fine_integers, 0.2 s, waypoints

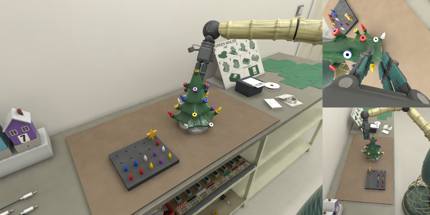R 820 -170 1062, -15 41 -90, 63 -66 -41, 25. Base. Camera 126 377 1466, 76 -37 -54, -47 -88 -5
81999,-17046,106235,-25109,-9545,-101,2478,0,0,0

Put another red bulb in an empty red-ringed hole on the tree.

85323,-8623,107235,-25182,-12283,-556,2478,45,1,-2
